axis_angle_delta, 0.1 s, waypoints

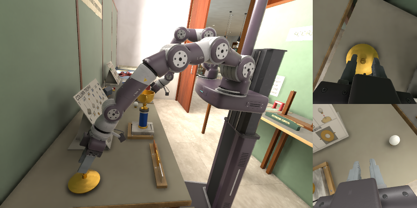R 459 -233 157, 65 -7 -75, -11 -99 0, 24. L 615 431 80, 39 17 -90, 40 -92 0, 37. Base. Camera 389 858 484, -1 -94 -33, -99 -3 11

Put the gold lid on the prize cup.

right position: 0.0 0.0 0.0; rotation: 0.83 0.53 -0.15 0.4
left position: 0.2 0.2 -0.6; rotation: 0.13 -0.02 -0.99 0.4
base: -0.1 0.0 0.0
